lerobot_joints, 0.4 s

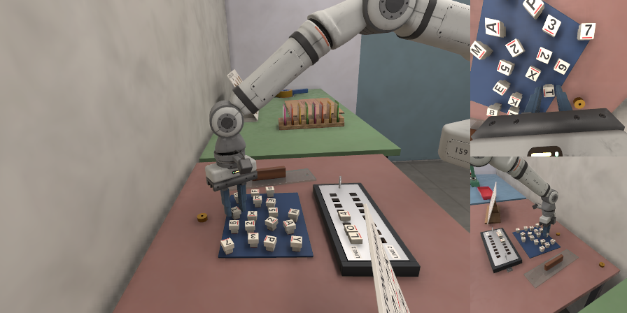R joints 13 65 62 0 53 68, 740 -162 34, 0 0 -100, 99 14 0, 28. Torso joints 540. Base. Camera 894 394 397, -27 -89 -37, -94 32 -9
{"j1.pos": 13.5, "j2.pos": 64.7, "j3.pos": 61.7, "j4.pos": 0.2, "j5.pos": 53.4, "j6.pos": 68.4, "grip.pos": 26, "t1.pos": 540.3, "forward.pos": 0.0, "left.pos": 0.0, "turn_left.pos": 0.0}

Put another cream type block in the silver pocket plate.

{"j1.pos": 13.5, "j2.pos": 64.7, "j3.pos": 61.6, "j4.pos": 0.2, "j5.pos": 53.5, "j6.pos": 68.9, "grip.pos": 0, "t1.pos": 540.2, "forward.pos": -0.1, "left.pos": 0.0, "turn_left.pos": 0.0}
